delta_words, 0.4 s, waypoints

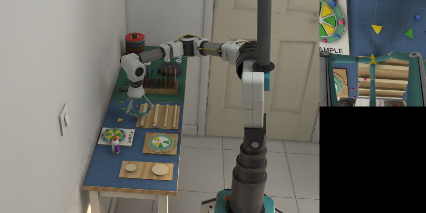R -115 1322 1859, -1 100 1, 50 -1 87, 12, tips 0 -12 166, 11 7 167, -11 6 167. Base. Camera 2099, 0 56 83, 100 0 0

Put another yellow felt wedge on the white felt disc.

R right 53 near 76 cw 19 close 12t500509495i487492493m512493493 B500500500
